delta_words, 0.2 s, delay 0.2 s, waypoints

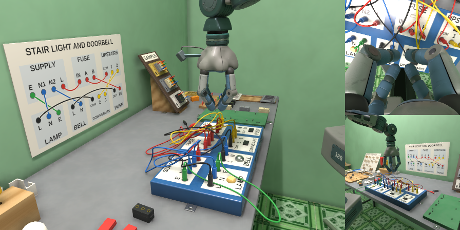R 115 214 690, 0 100 0, 82 0 58, 18, tips 0 -18 158, 19 0 158, 0 19 157, -19 0 157. Base. Camera 396, -2 33 94, 100 5 0

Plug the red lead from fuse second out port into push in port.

R left 13 up 3 away 86 ccw 18 open 1t500499500i500500499m500501500r500500500 B500500500
